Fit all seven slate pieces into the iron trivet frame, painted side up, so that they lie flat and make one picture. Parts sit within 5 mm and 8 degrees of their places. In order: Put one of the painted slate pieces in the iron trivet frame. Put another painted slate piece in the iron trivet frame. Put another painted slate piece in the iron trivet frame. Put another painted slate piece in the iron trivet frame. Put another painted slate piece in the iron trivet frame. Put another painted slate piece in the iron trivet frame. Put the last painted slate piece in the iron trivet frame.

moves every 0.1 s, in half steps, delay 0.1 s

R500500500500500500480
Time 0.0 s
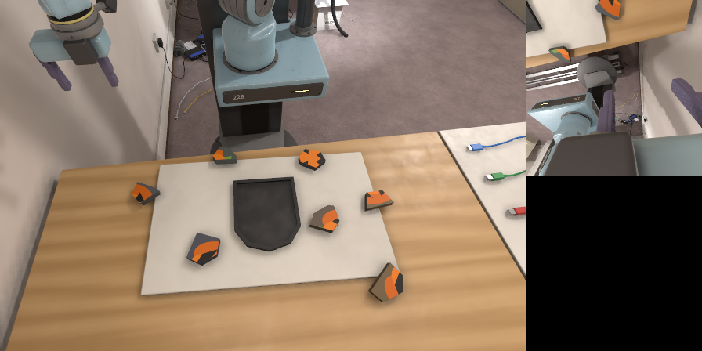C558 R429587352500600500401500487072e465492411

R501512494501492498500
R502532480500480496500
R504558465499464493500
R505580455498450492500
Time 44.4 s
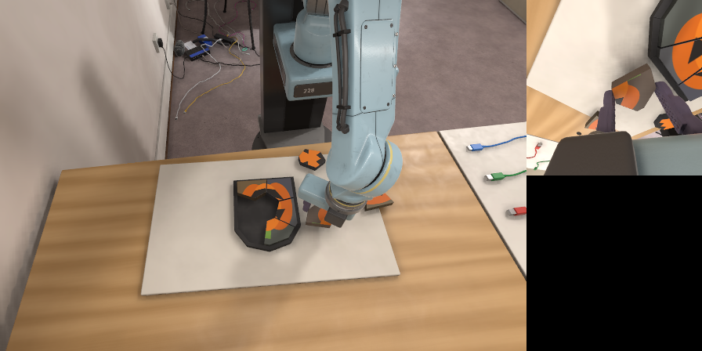C558 R531633306500600500409500542052e525525364

R436488507500420500500
R434492506500418500500e428506517
R433496508500418500500
R434502506500420500500
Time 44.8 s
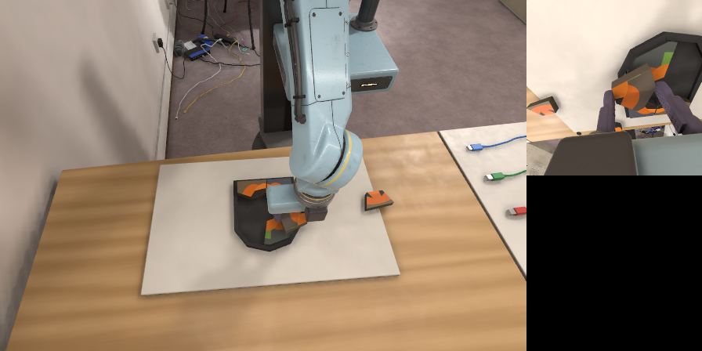C558 R517631308500600501402500482052e511525368

R437504506500420500500
R439508507500420500500
R443510507500426500500
R450512506500438500500
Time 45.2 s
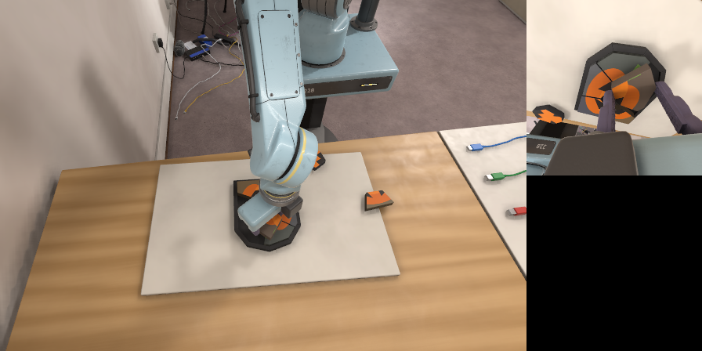C558 R503632309500600501430501429052e498528371

R463510504500454500500
R476508502500472500500
R490504501500486500500
hold
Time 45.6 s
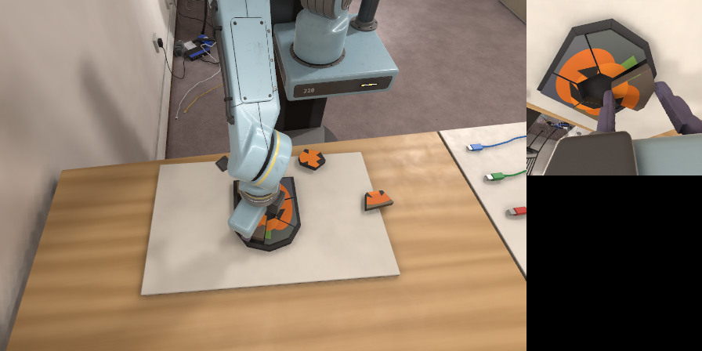C558 R496635310500600501454501411052e490532373

R500498500
hold
R500500500
R500504500
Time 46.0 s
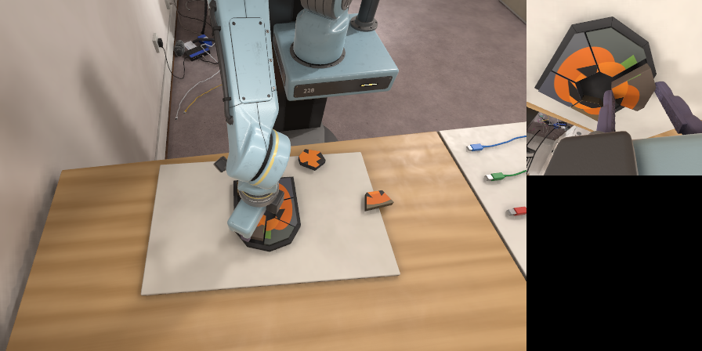C558 R496635310500600501455501411052e490532373

R500510500498498499500
R500514500
R500514500
R501514498
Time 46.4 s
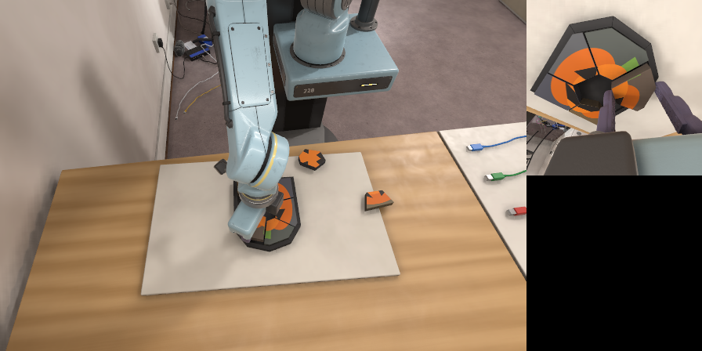C558 R496637310501600500456500410052e489533372

R501512498
R499510497
R500506496
hold
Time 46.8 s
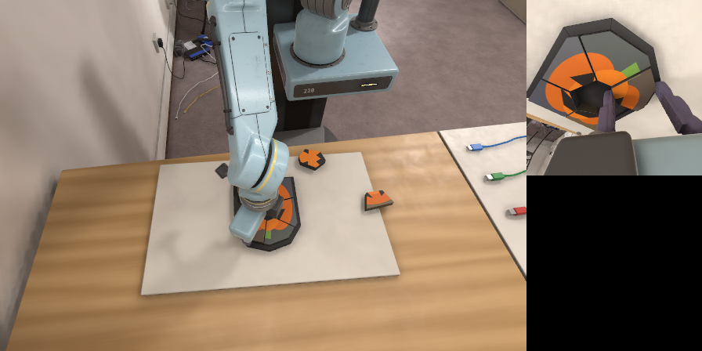C558 R496639309501600500456501410052e489535371

hold
hold
R498500499499500502510
R500500500499500502505
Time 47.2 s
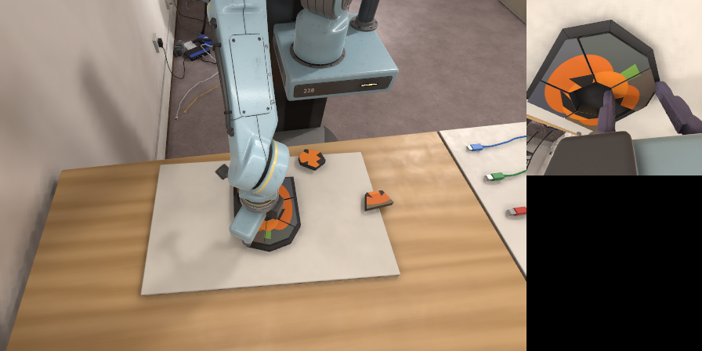C558 R496640309500600500456500410052e489535371

R500500500500500500500
hold
hold
hold
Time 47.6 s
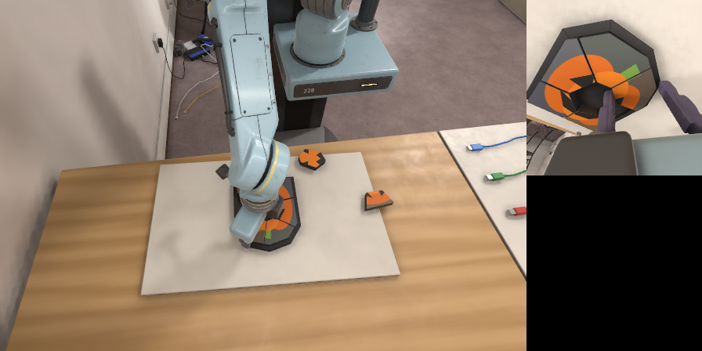C558 R496640309500600500456500410057e490535371

R499488502
R504476505500500500487
R529472510500492500500e507478511
R557476517500484500500e518474508
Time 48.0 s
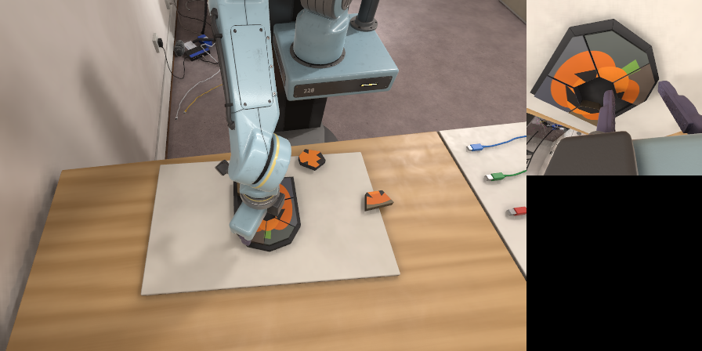C558 R497636310500600500456500410053e490533372

R590480524500476500500e536466505
R616484531500468500500e549466498
R626490533500464500500e556470495
R625494535500464500500e558478491
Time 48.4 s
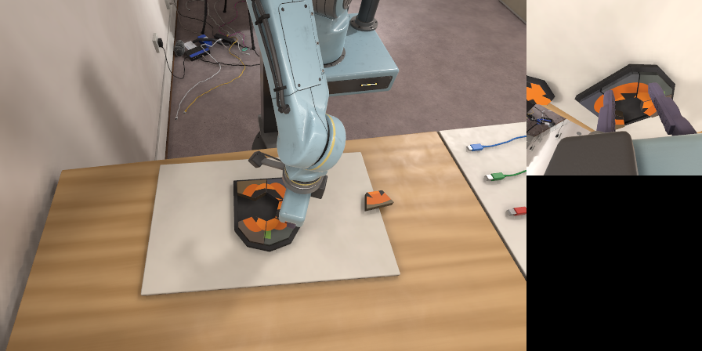C558 R518632316500600500476500403044e497526373

R625502535500464500500e561486486
R624506534500466500500e561492482
R616512531500468500500
R598514526500472500500
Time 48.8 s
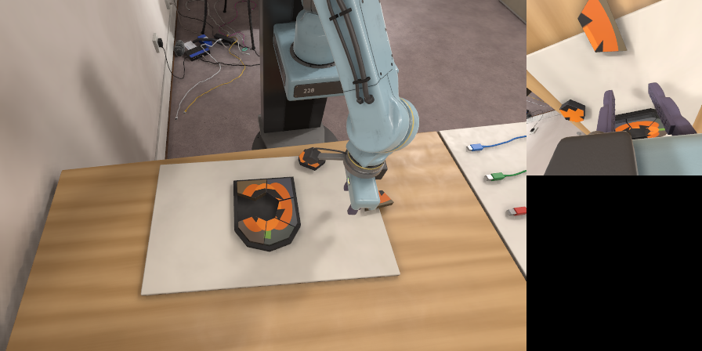C558 R546633323500600500503500400044e511523370

R570514519500480500500
R546512512501488498500
R519508506501494498500
R504502500
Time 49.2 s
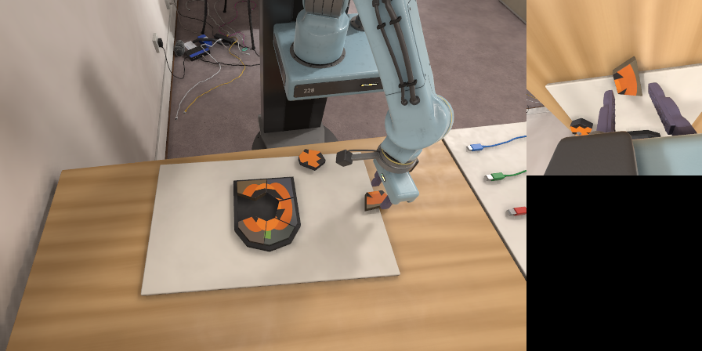C558 R559636327500600500516500401044e520523366

hold
R500500500
R500502500
R498512499
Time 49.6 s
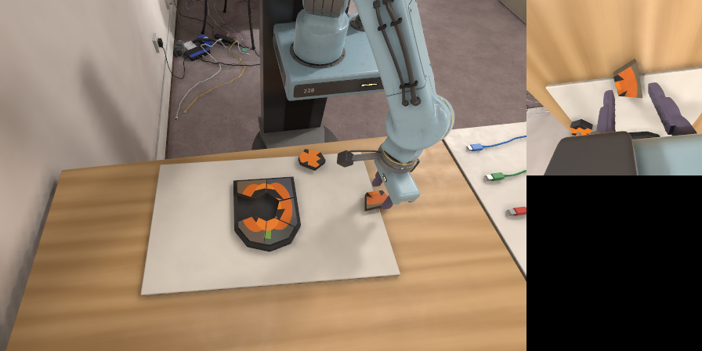C558 R560636327500600500516500401044e520524366

R498522499
R498524499500502500500
R501520498
R501510498
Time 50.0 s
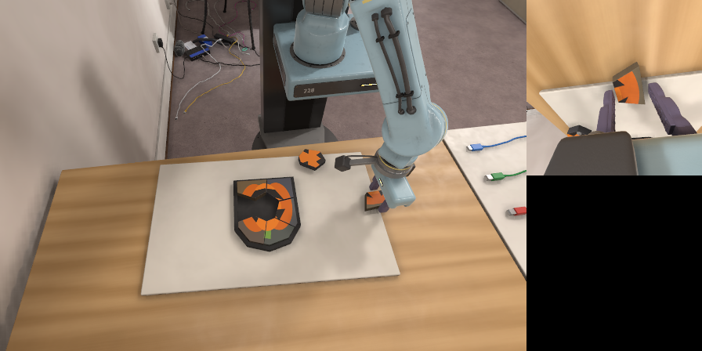C558 R559640327500600500516500401044e521526364

R499502497
hold
R500502500500500500486
hold
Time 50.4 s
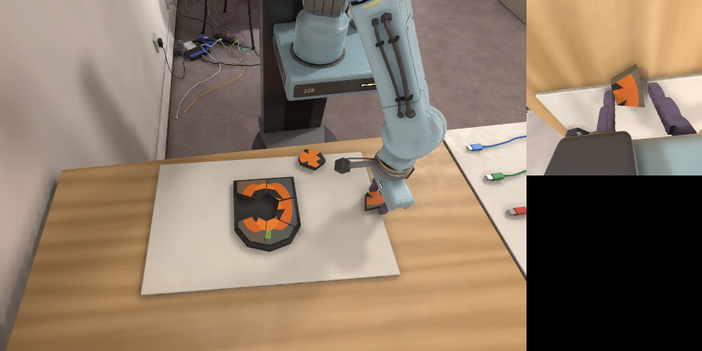C558 R559641327500600500516500401044e521527363

R500500500
hold
hold
hold
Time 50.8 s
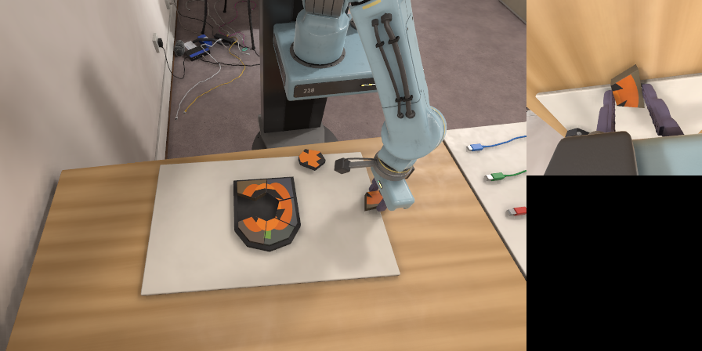C558 R559641327500600500516500401036e521527363

R500500500500500500490
hold
hold
hold
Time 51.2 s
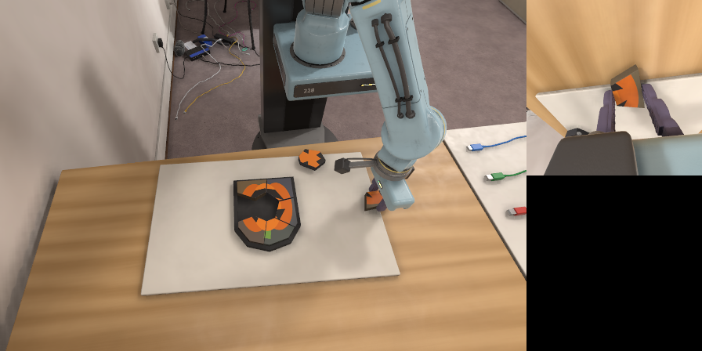C558 R559641327500600500516500401036e521527363

hold
R500480500
R497464498500502500500
R477464496500518500500
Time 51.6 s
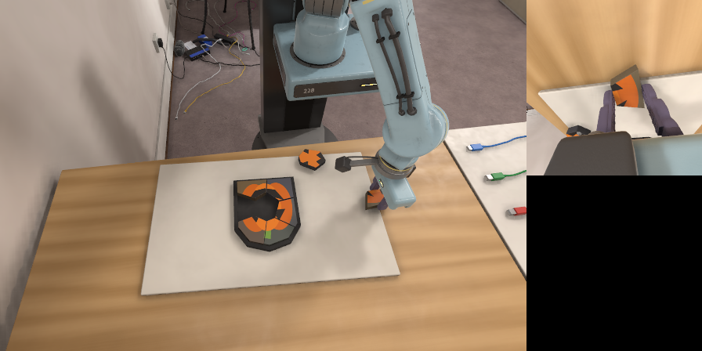C558 R559638327500600500515500401036e521526364

R453472494500536500500
R422476488500556500500
R402482486500572500500
R392488484500580500500
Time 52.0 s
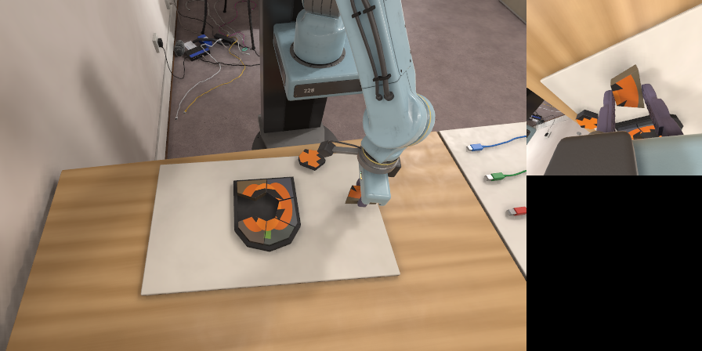C558 R547632324500600500482500402036e516521369

R390492483500582500500e457496519
R393496483500582500500e459502516
R390500483500582500500e464506511
R393504485499578502500e467510506
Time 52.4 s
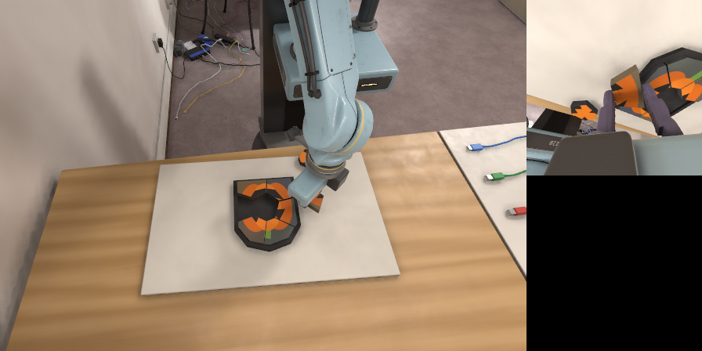C558 R522631321500600500427500431036e507520374

R393508483499578502500e468514500
R403512484500572500500
R419514488500562500500
R439512493500546500500
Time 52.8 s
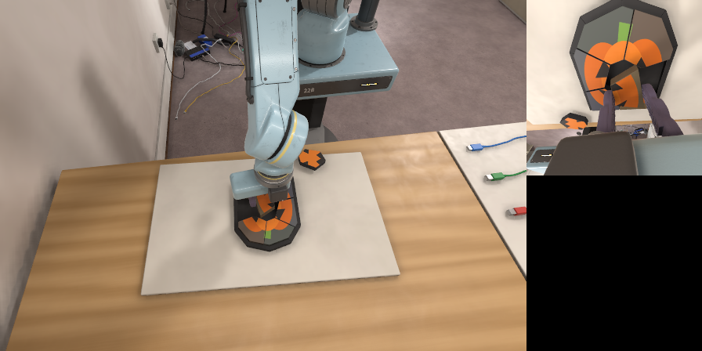C558 R500633317500600500402500482036e500523375

R462510494500528500500
R481504496499514502500
hold
hold
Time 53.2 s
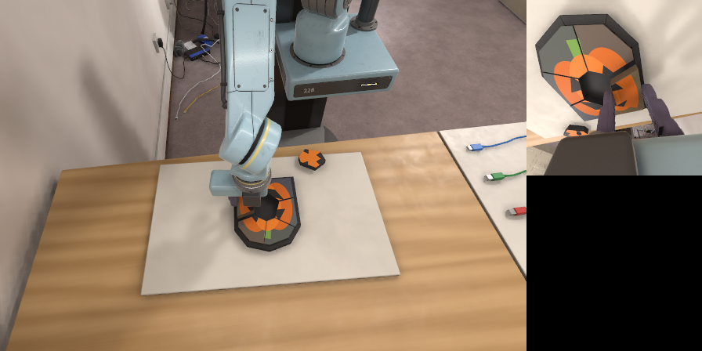C558 R493635316500600500400500501036e497525374

hold
R501504498503498499500
R503510499
R502514501
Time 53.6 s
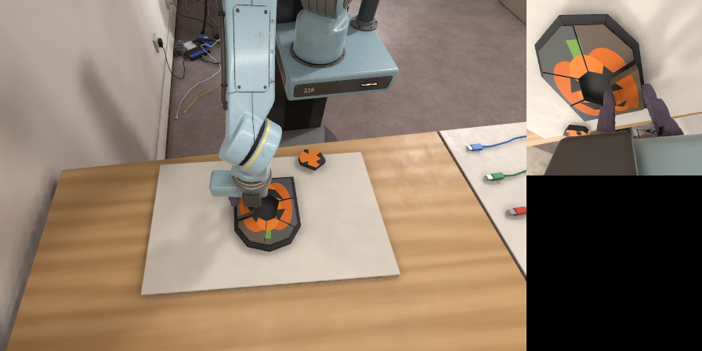C558 R493635316500600501400500501036e497526373

R499516502
R500514500
R500512500
R498508499
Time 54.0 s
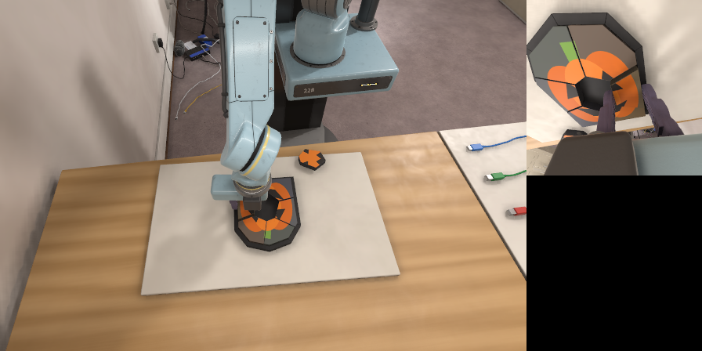C558 R493639316500600501400500500036e496528372

R498506499
hold
hold
R500500500
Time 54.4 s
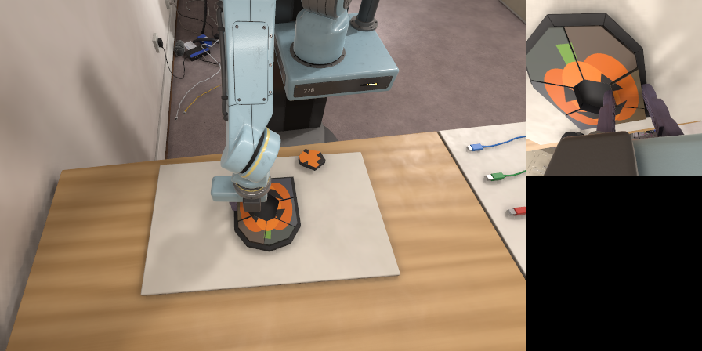C558 R493640316500600501400500500036e496529371

hold
R500500500500500500510
R500500500500500500505
hold
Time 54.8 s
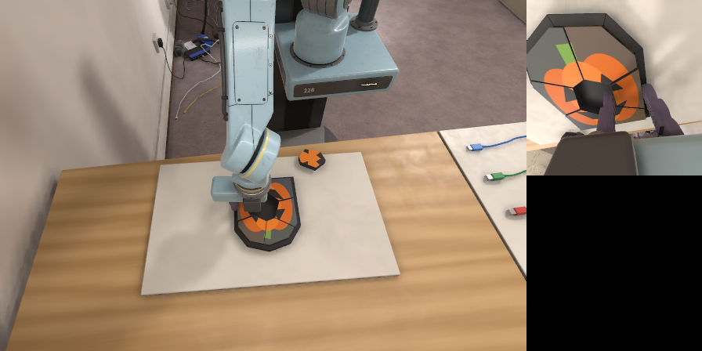C558 R493640316500600501400500500039e496529371

hold
hold
hold
R502488501
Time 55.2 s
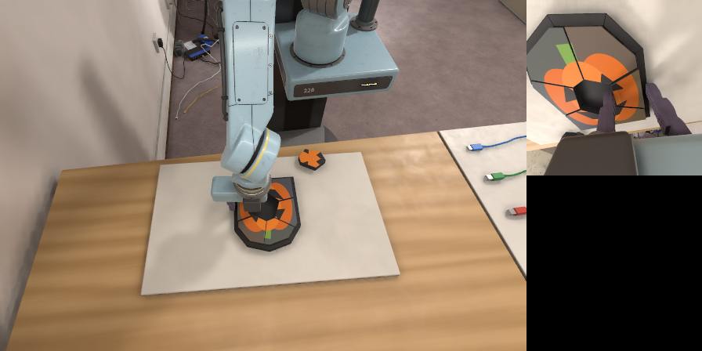C558 R493640316500600501400500500041e496529371

R507476504500502500524
R523468516500514500500
R545466530500528500500
R573470550500544500500
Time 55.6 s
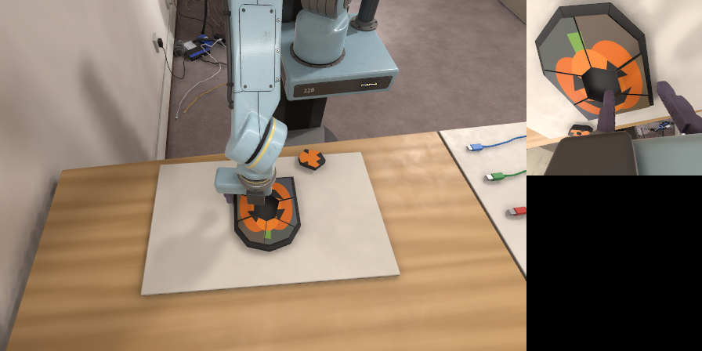C558 R496635318500600501400500508061e498525373

R591480566500556500500
R599492573500560500500
R597502572500562500500
R588510564501556498500
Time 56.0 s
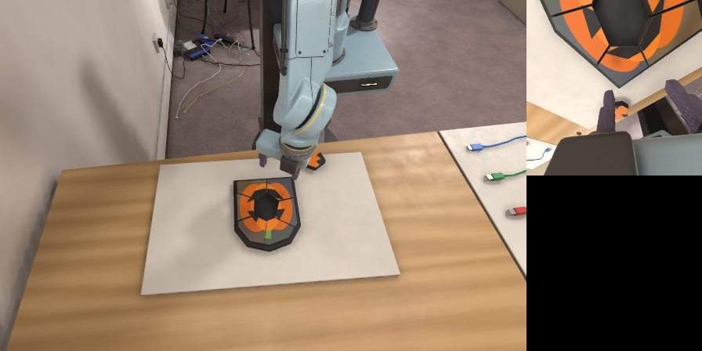C558 R516631333500600500412500548065e514513378

R576514557501548498500
R556516543501536498500
R536514525500522500500
R516508512502510501500
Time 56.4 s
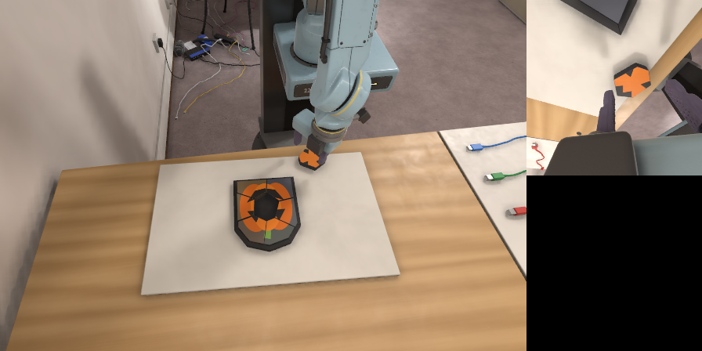C558 R530634344500600500433500574065e528509379

R505502503
hold
hold
R503512499
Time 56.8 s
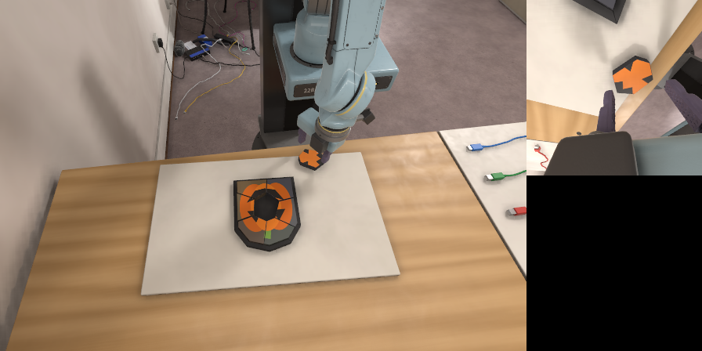C558 R532635345500600501435499576065e530509379

R503522499498502499500
R500524500
R499520502500500500500
R499512502
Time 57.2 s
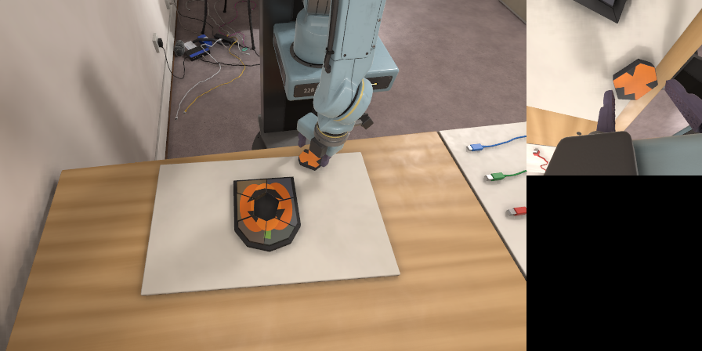C558 R532639345500600500435500576065e530512376

hold
hold
R499500502500500500485
hold
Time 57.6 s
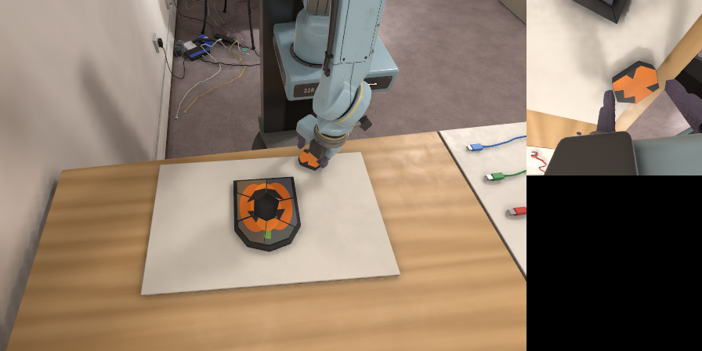C558 R532640345500600500435500576065e530513375

hold
hold
hold
hold
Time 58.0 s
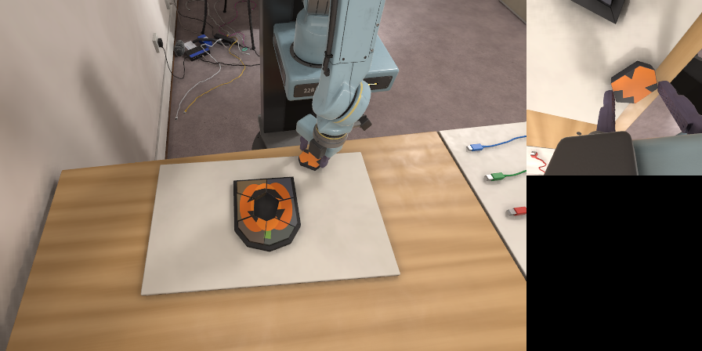C558 R532640345500600500435500576056e530513375

R500500500500500500490
hold
hold
hold
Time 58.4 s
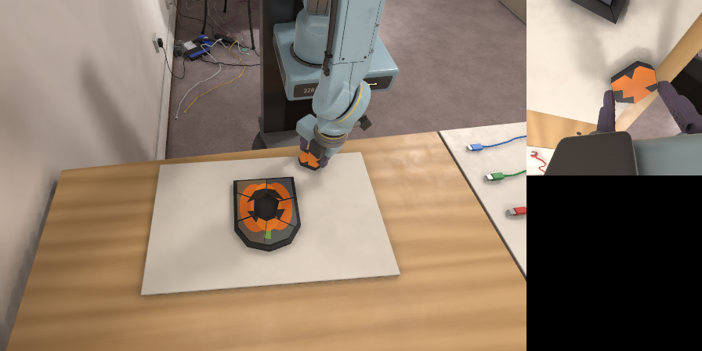C558 R532640345500600500435500576056e530513375

hold
R500482500
R498464499500498500500
R488464493500482500500
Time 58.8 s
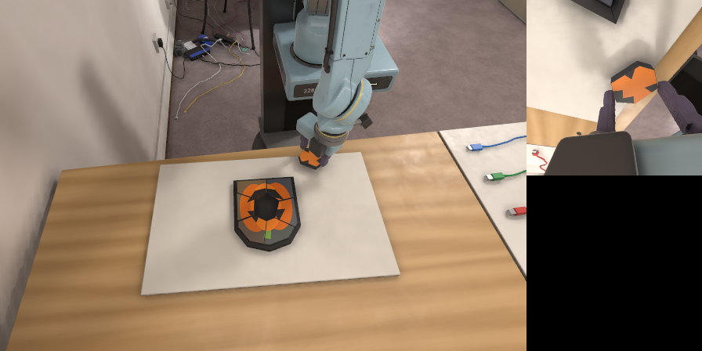C558 R532637345500600500435500576056e530512376

R478474483500462500500
R465480473500442500500e447502511
R457484466500426500500
R450490462501418498500
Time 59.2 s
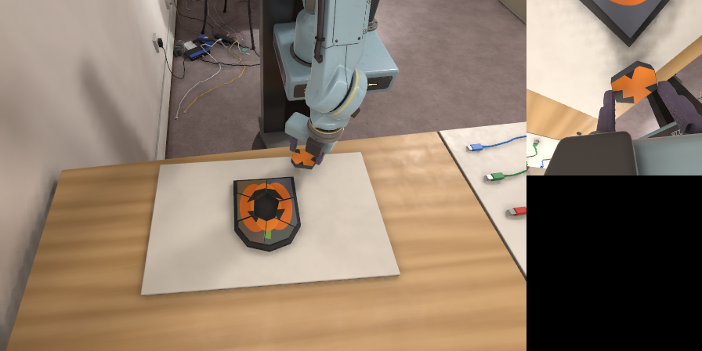C558 R526632341500600500413500549056e523509381

R450492462500416500500
R452496463500418500500
R453500462500418500500
R452506463498418499500
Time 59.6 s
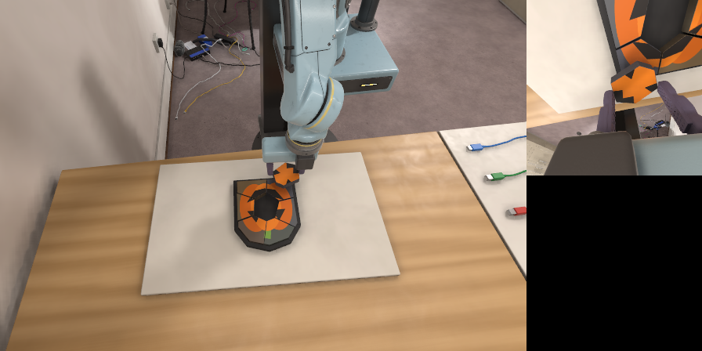C558 R515630332501600501401501488056e509513380

R454508464499418497500
R456508468500426500500
R463510472500436500500
R472510480498452499500
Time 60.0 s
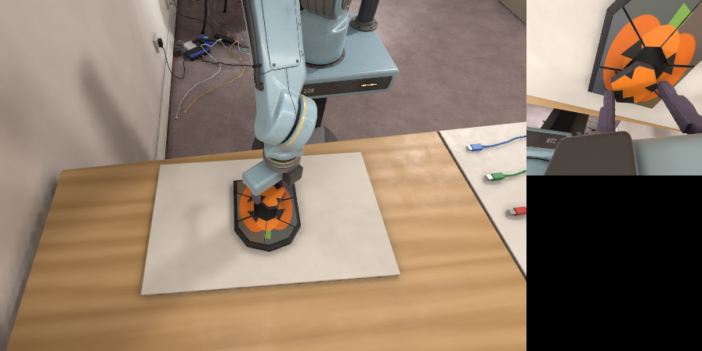C558 R505632325501600502425502434056e497520379

R482508487498470499500
R492504493500486500500
R499500497500496500500
hold
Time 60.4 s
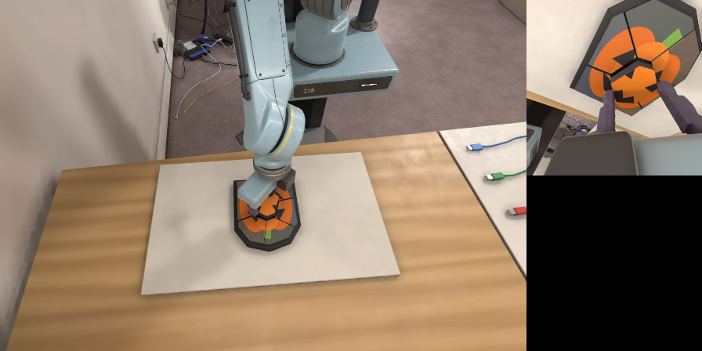C558 R502634322501600502439502421056e492524378

hold
R499504502
R499508502
R500512500
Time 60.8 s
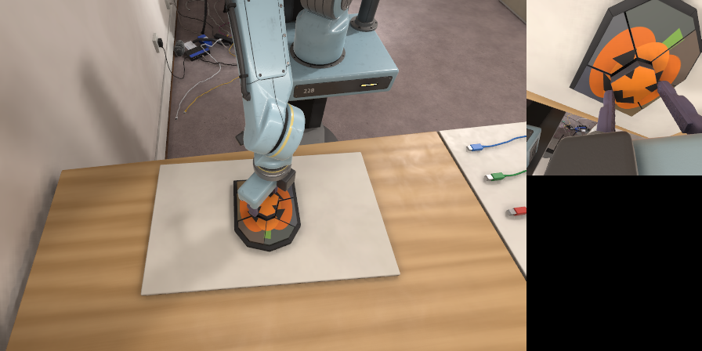C558 R502634322501600502439502421056e492524378

R500514500
R500512500
R500510500
R500508500
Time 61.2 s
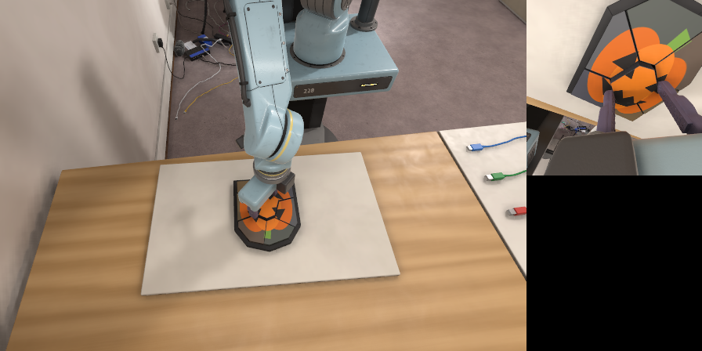C558 R502637322501600502439502421056e492526377

hold
hold
R500500500
hold
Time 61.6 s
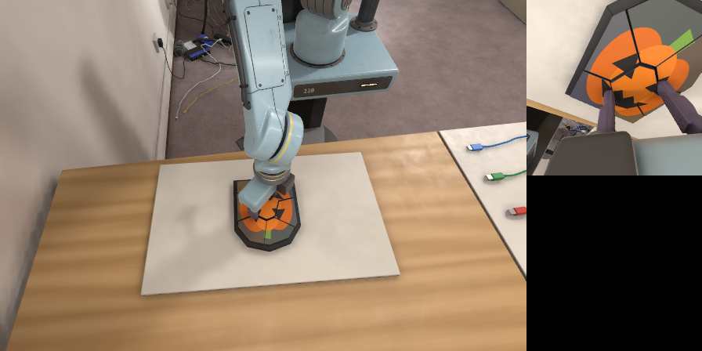C558 R502638322501600502439502421056e492526376

hold
R500500500500500500510
R500500500500500500505
hold
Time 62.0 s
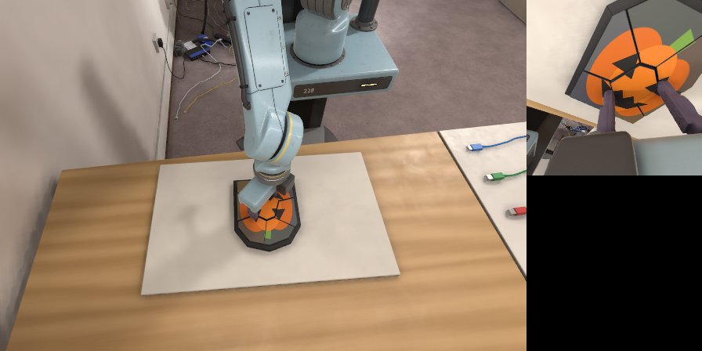C558 R502638322501600502439502421059e492526376

hold
hold
hold
R502488501
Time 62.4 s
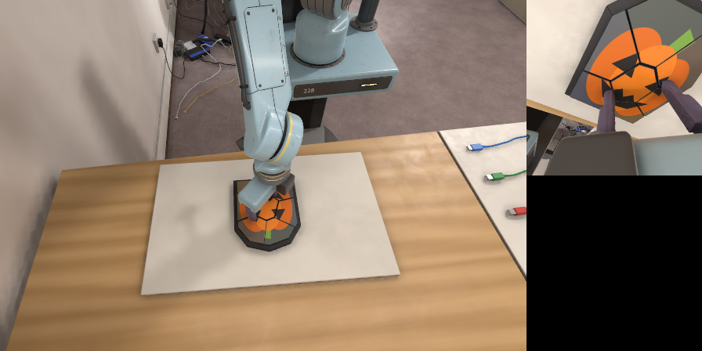C558 R502638322501600502439502421061e492526376

R501474505500500500511e498484515
R492466509e493478524
R480462514499500502500e494474531
R474454517
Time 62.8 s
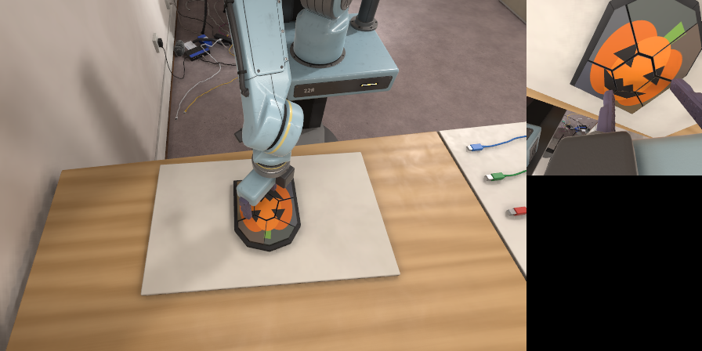C558 R501632324501600501439502421072e492523379

R472448521
R472450521
R475456520500500500500
R483466513
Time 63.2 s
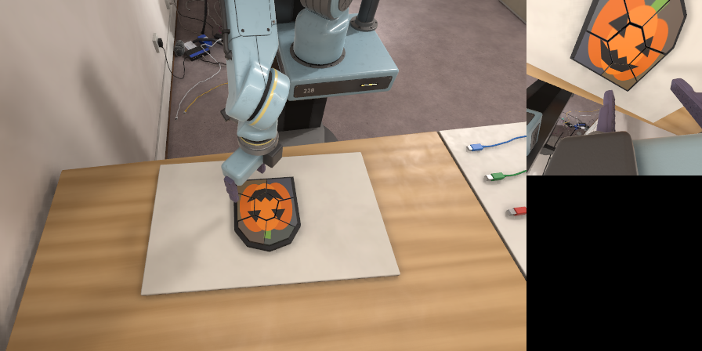C558 R495621328500600501439501421072e491517388

R489478507
R494490503
hold
R500500500
